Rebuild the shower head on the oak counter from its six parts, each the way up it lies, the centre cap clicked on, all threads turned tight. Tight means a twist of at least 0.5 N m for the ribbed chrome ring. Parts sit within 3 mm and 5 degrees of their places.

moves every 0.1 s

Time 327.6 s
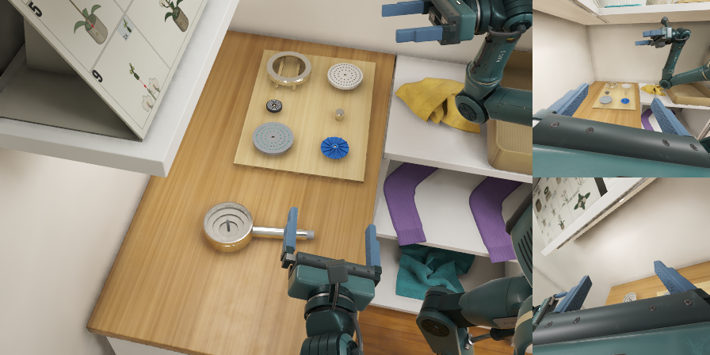C553 R552666455400506493495530595110e616736478 L523689368508507599597523490110e557738276

hold
B505500503
B518501510
B534502518
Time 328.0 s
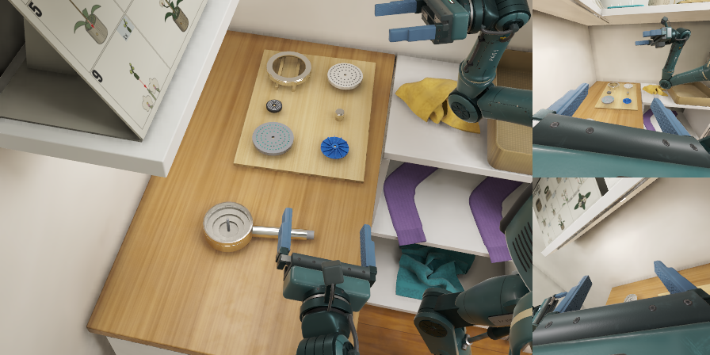C553 R547666455401506491493530595110e611736478 L519688367506507600597523492110e555738276

B544503523
B546503524
B538502520
B524501513
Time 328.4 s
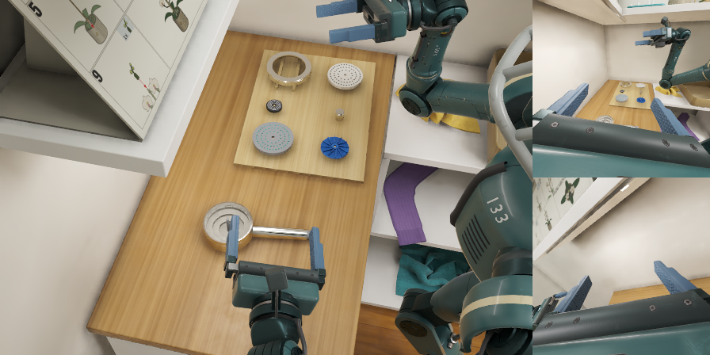C553 R522667455401507485487530595110e586736482 L500689365500507600597523499110e543738277

hold
hold
hold
hold
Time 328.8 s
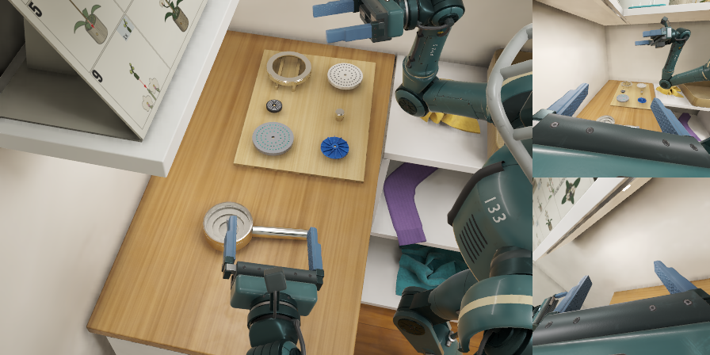C553 R522666455401506484487530595110e583736483 L501689365499507600597523499110e542738277

hold
hold
hold
hold
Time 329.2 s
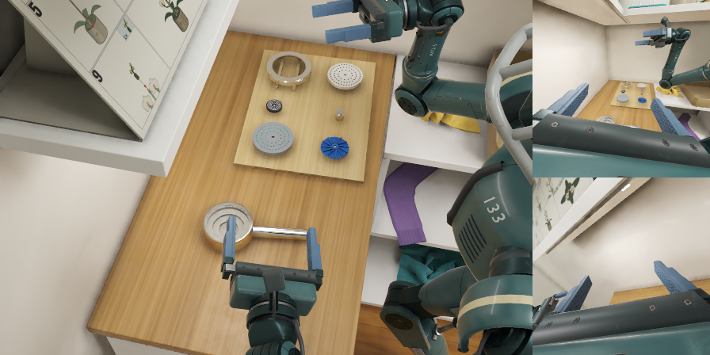C553 R522666455401506484487530595110e583736483 L501689365499507600597523499110e542738277

R493511501504499493460 L502505514493495490470
R487522502509498486500 L506510528486490480500
R484529505511498483500 L509514536481487476500
R483533506513498481500 L509518539477485473500e462462513
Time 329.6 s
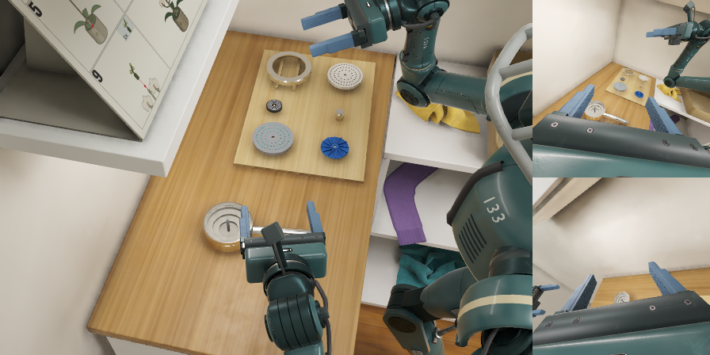C553 R516677456406529484490519598088e584732486 L503694377490532594599495512086e536727273

R482537508514499479500 L509521540475483473500e454468536
R481542511514501478500 L511525543472481474500
R482545514514502478500e504481514 L512528542469480476500
R484545517513504480500e504483512 L512529538470481480500
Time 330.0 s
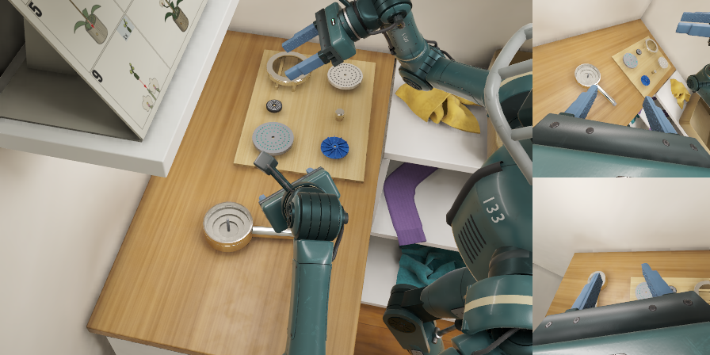C553 R508695462421561496495500600070e585725491 L508706396487573567583471547080e515713296

R486544519511506482500e504485510 L512530533472482485500
R487543520509507484500e504489507 L512532528474482489500
R489543524508508486500 L511533525477483493500e493476549
R492543525506510488500 L509534521481484496500e498480541
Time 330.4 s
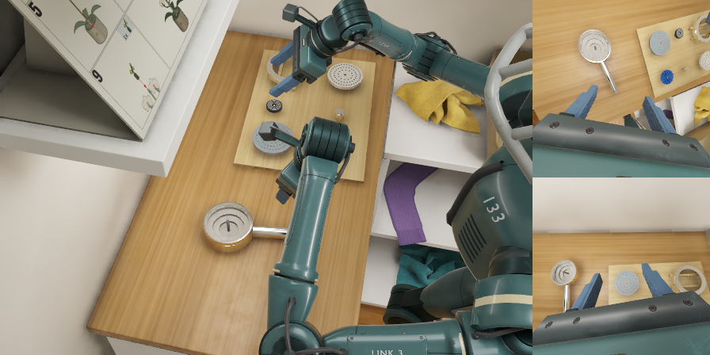C553 R502715472438577514505487599070e586721494 L513720408487594530563484576080e508702323

R494543526504512490500 L508535517485483499500e501485535
R495542527502513493500 L507537513489483503500e502490527
R498543529500514494500 L506538509492483506500
R500542531497515495500 L504539506496483509500
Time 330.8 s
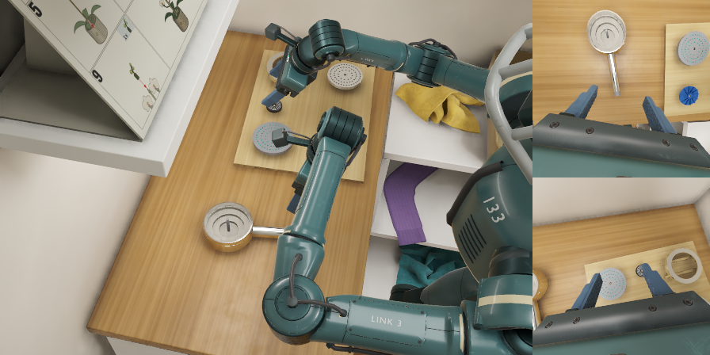C553 R500734484452584526524484596070e588725493 L516737413476597509540501591080e509698336

R501541533495516497500 L503541503499483511500
R503542534492517498500 L503543499503482514500
R505540532490517499500 L502540496506483516500
R505531525490513500500 L501532495507487514500
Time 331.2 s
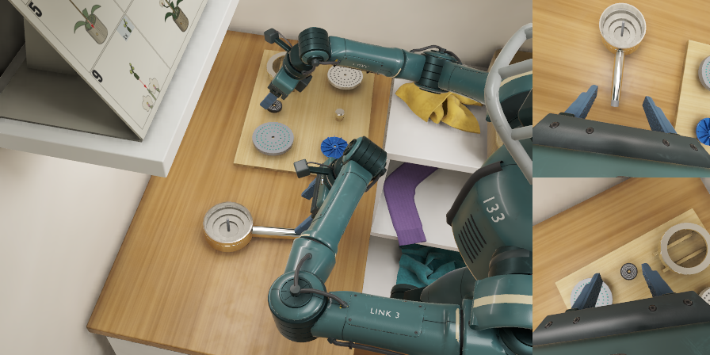C553 R502752499461588526547495588070e593729493 L516755413453588504514503599080e512706342

R504520517492509501500 L500522495506491509500e502507501
R502509507 L500510498503496504500e500499501
hold
hold
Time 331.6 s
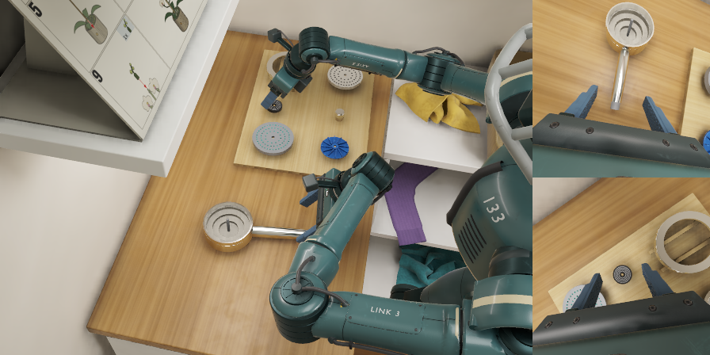C553 R502756502461589523552500586070e595731493 L516759412447585505509500600080e512708342

R500499500
hold
R500500500500500500488 L500500500500500500466
R499501500 L500501499500500501500
R499503500 L500503499e499494501
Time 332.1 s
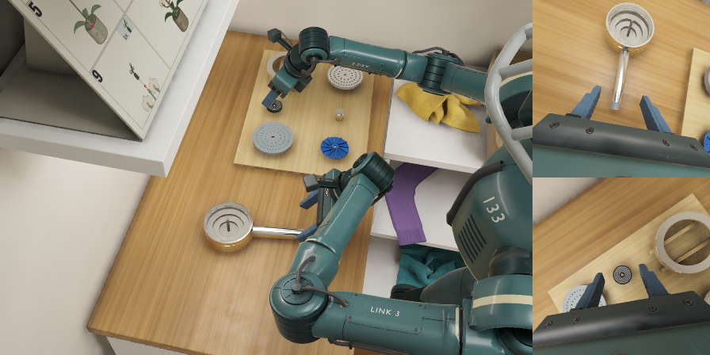C553 R502756502461589523552500586058e595731493 L516760411447585505509500600065e512708342

R500504499 L501505499500500501500e499493502
R500505499 L501505499500499501500e500495503
R500506499 L501505499500499501500e500497502
R500506500 L500505499e500499501
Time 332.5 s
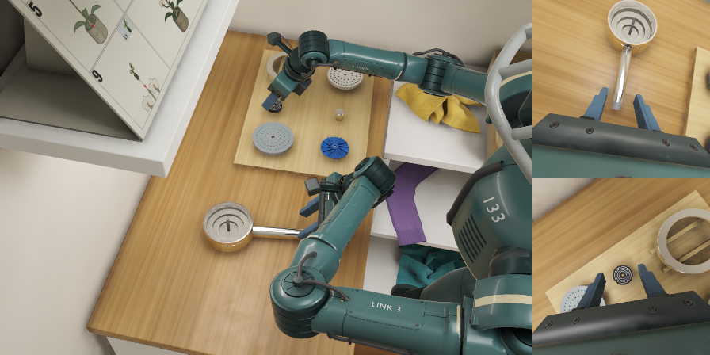C553 R502758502461589523552500586058e595732492 L516762411445584504508500600046e512706343

R500505500 L500505499500499502500
R499505500 L500505499
R500505500 L501506499500500501500
R500504499 L500506499501500501500
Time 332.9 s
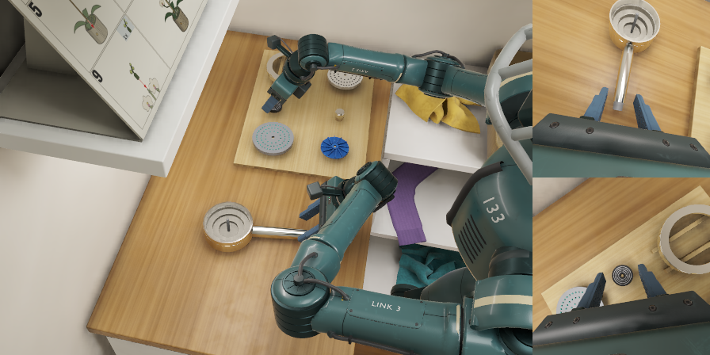C553 R502760502461589523552500586058e595732492 L517764411444582504507500600046e512707344

R500503500 L500505499501499501500
R500504500 L500505499
R500505500 L500505500
R500506500 L500506501
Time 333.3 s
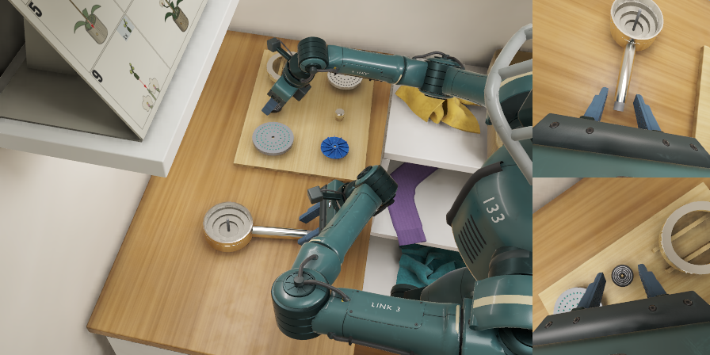C553 R502762501461589523552500586058e596733492 L517766410443582504506500600046e513708344

R500505500 L500506500
R500504500 L500505500
R500503500 L500505500
L500504500
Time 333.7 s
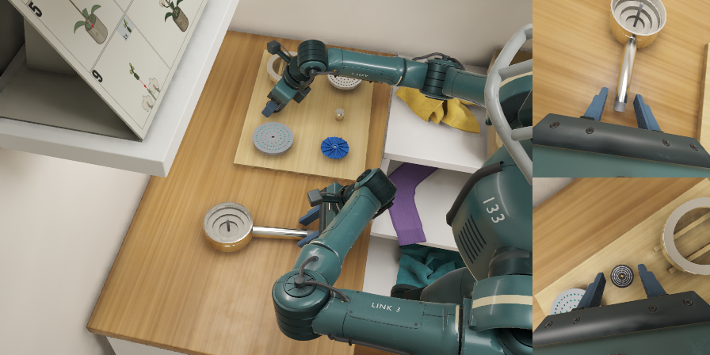C553 R502764501461589523552500586058e596734492 L517769410443582504506500600046e513709344

L500502500
L500501500
hold
hold
R500500500500500500470 L500500500500500500460
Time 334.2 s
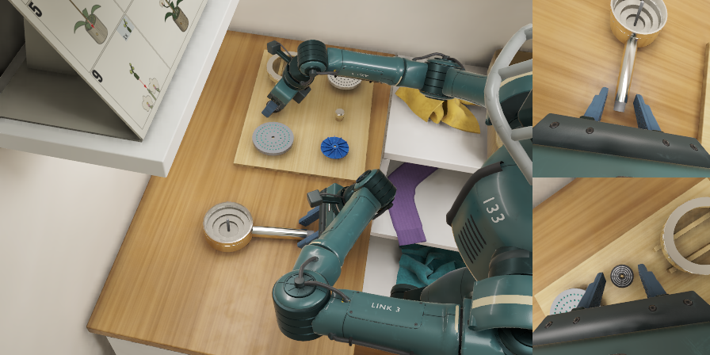C553 R502764501461589523552500586058e596734492 L516769410443582504506500600046e513710344

L500500500500500500460
L500500500500500500460
hold
hold
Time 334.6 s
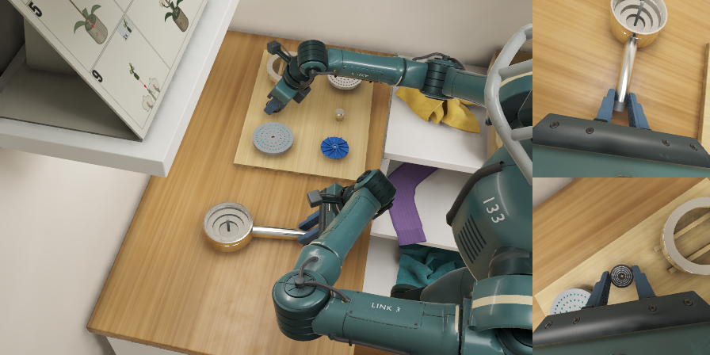C553 R502764501461589523552500586038e596734492 L516769410443582504506500600023e513710344

hold
hold
hold
R500497500 L498500498500503500500
R500493500 L496500496500506500500
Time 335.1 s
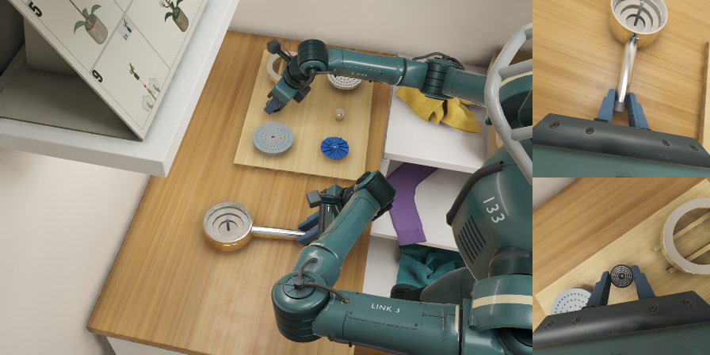C553 R502763501461589523552500586038e596734492 L516769410443582505508500600022e513709343

R500488500 L492500494500509500500
R500484499 L488500492500512500500
R498483496500499500500 L486500489500514500500
R495484490500497500500 L486500489500515500500
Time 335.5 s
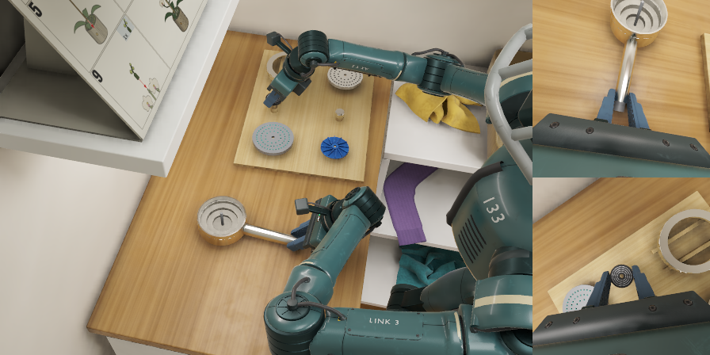C553 R502757501461589523551500586038e595731492 L511769407445582515526500597022e510706333

R490488476500493499500 L486500489499515500500
R484492463500490500500 L487500489499515501500
R480495454500488500500 L487500489500515501500
R479496449500486500500e476505482 L487500489500515500500
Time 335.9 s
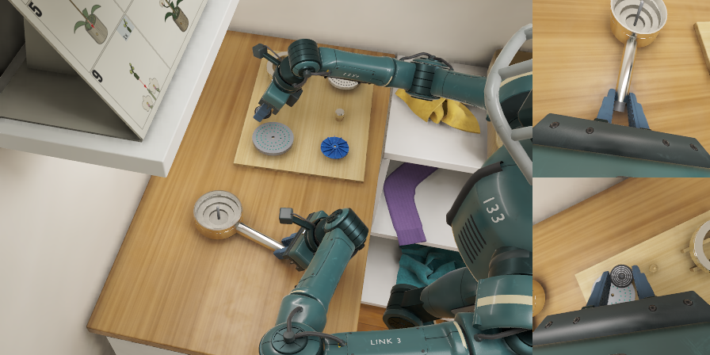C553 R495753486459589517539500592038e587731489 L505769402450582528548500588022e508702319

R478497447499485500500 L487500489500515500500
R478498446499485500500 L488500490499513500500
R478498446500485500500 L491500492499509501500e501490483
R479498447500486500500 L494500495500506501500
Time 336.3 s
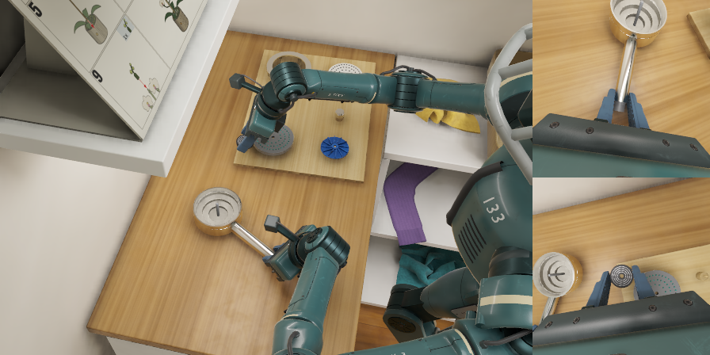C553 R484752459456590506514500599038e576732480 L500769397457582538566500575022e509698309

R479498448500486501500 L497500498
R479498448500487501500
R481501452499490500500
R482503456499493500500
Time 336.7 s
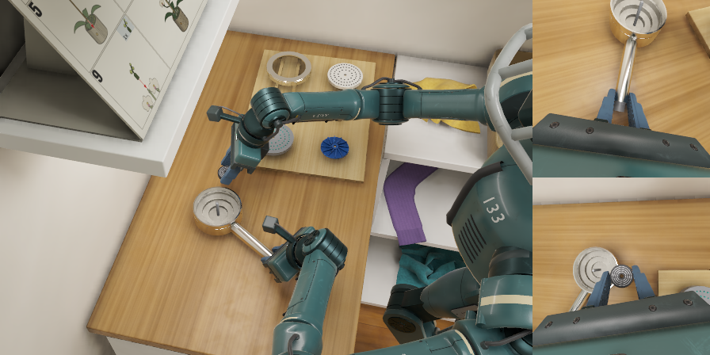C553 R475752437456590498496500600038e565730469 L499769397457581539567500574022e509697307

R484505461
R487505466e486500474
R491504475
R494503485
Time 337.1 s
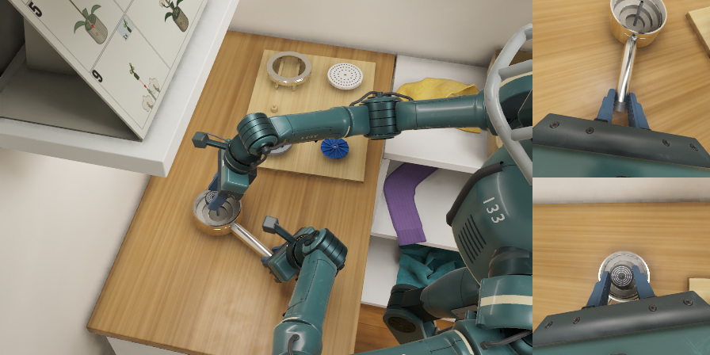C553 R470754424456590498495500600038e558729458 L499769397457581539567500574022e509698307

R497501494
hold
R500500500
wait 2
R501502501
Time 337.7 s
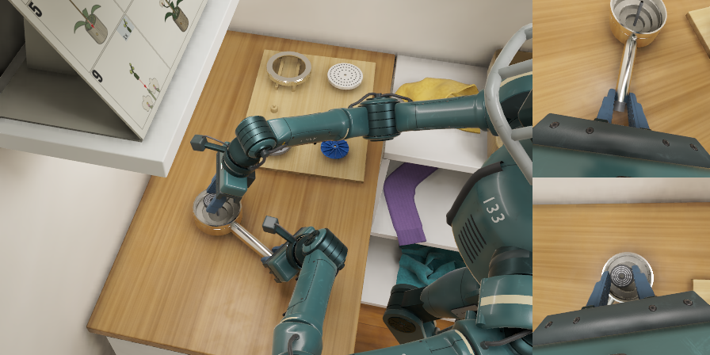C553 R470754423455589497495500600038e558729457 L499769397457581539567500574022e509698307

R503503502
R503503503
R503504503
R502504502
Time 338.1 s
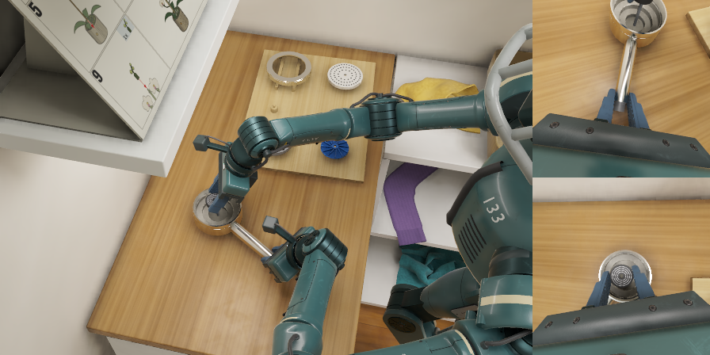C553 R471755424455589497495500600038e559730458 L499769397457581539567500574022e509698307

R502504502
R502504502
R501505501
R500505500
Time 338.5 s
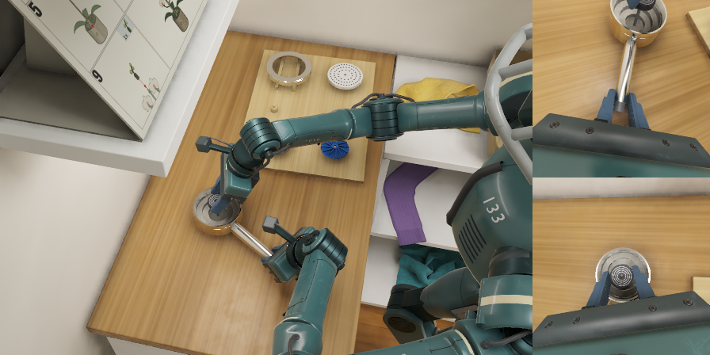C553 R472757425455589497495500600038e560731459 L499769397457581539567500574022e509698307

R500506499
R500506499
R500505500
R500505500
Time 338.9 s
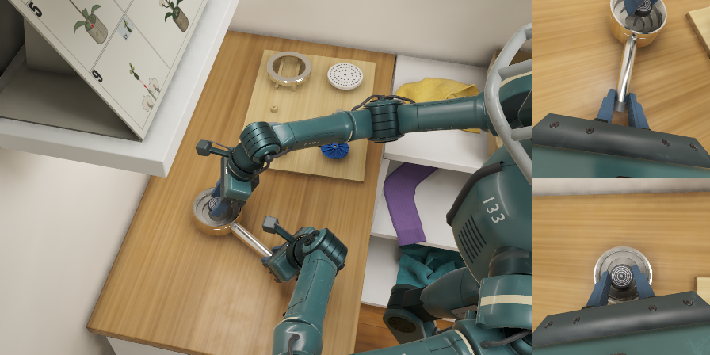C553 R471760425455589497495500600038e560732459 L499769397457581539567500574022e509698307

R500506500
R500506500
R500505500
R500505500
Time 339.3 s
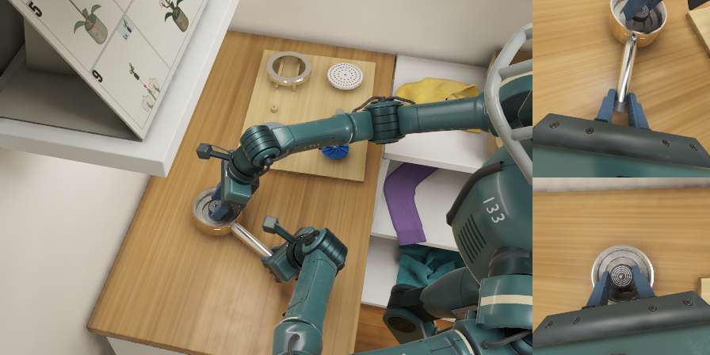C553 R471762425455589497495500600038e561733459 L499769397457581539567500574022e509698307

R500505500
R500506500
R500506500
R500505500
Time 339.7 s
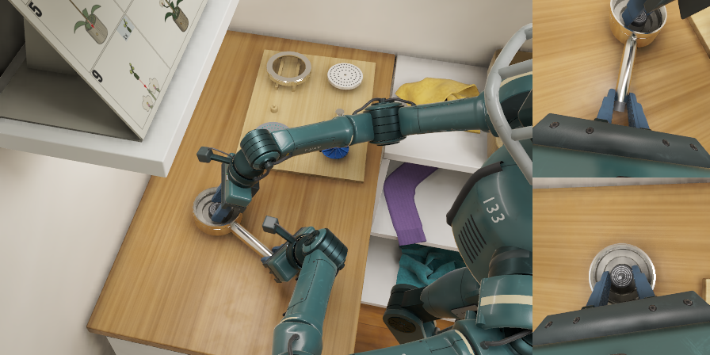C553 R471764425455589497495500600038e562734459 L499769397457581539567500574022e509698307

R500505500
hold
hold
hold
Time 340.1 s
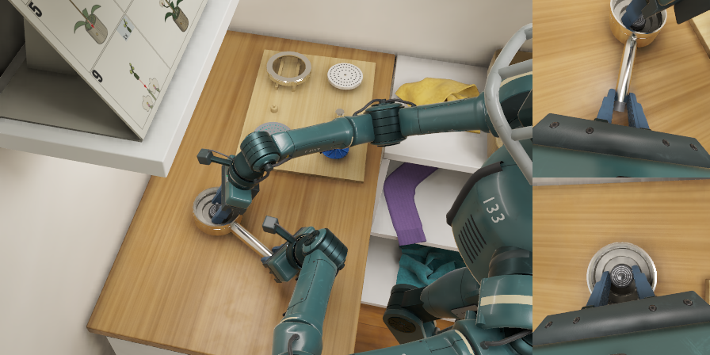C553 R471766425455589497495500600038e562734458 L499769397457581539567500574022e509698307

R500500500500500500510
R500500500500500500505
hold
hold
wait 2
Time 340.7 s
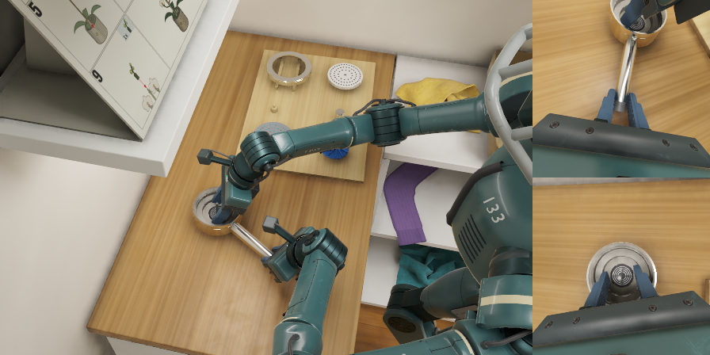C553 R471766425455589497495500600043e562734458 L499769397457581539567500574022e509698307

R500495500
R500490500
R500481500
R501474501
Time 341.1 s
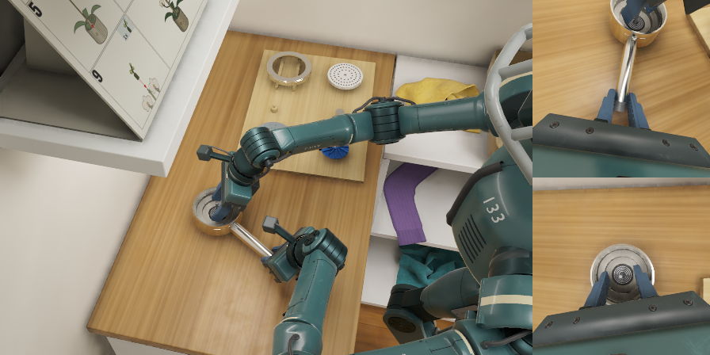C553 R471762425455589497495500600043e561733459 L499769397457581539567500574022e509698307

R505474504500501500500
R511478508500502500540
R522486516500505499540e511505514
R534495524500508499538e521508525
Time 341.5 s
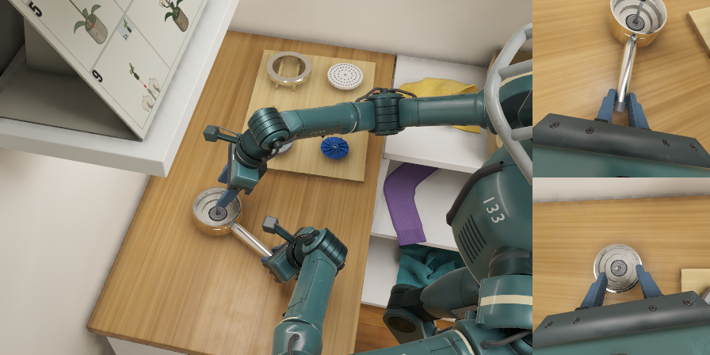C553 R477752428455590499499500600055e562732463 L499769397457581539567500574022e509697307

R542501529500509499500e528505536
R546504531500509499500 L500500500499500500500
R547506531500510499500e536504535
R547505532500510498500e537497536
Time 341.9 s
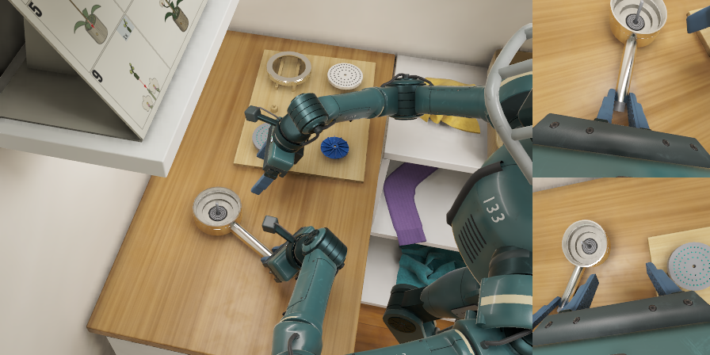C553 R494753440456590505511500599084e577734479 L499769397457582539567500574022e509697308

R547505532500510498500
R547506532500510498500
R547506532500510499500
R547505531500510499500
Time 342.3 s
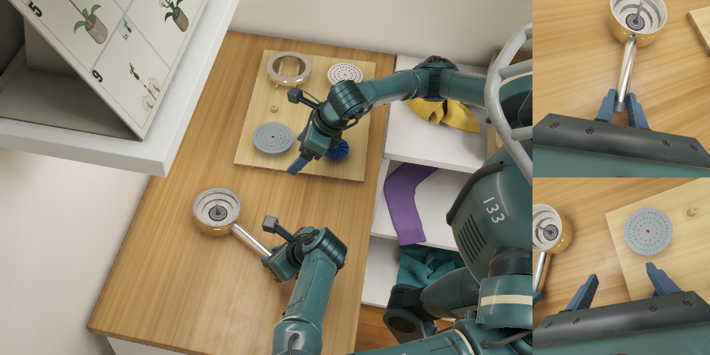C553 R517755456459590512528500596084e596733492 L499769397457582538567500574022e509697308

R545505530500509498500
R541504528500508498500
R531503521500507499500
R519502513500505499500
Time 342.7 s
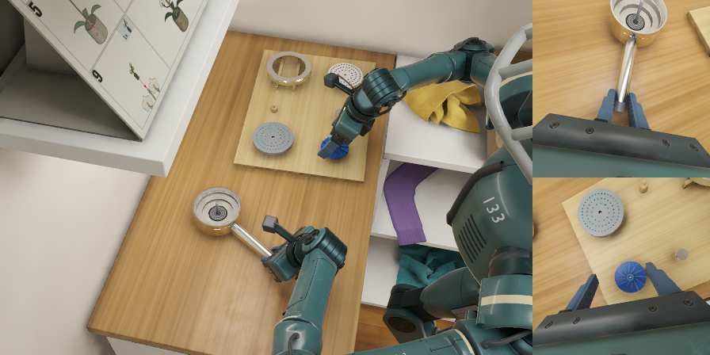C553 R535756467462591517540500592084e615727500 L499769397457582538567500574022e509697308

R509502506
hold
R500500500500500500500
R500500500
hold
R500503501500503500500
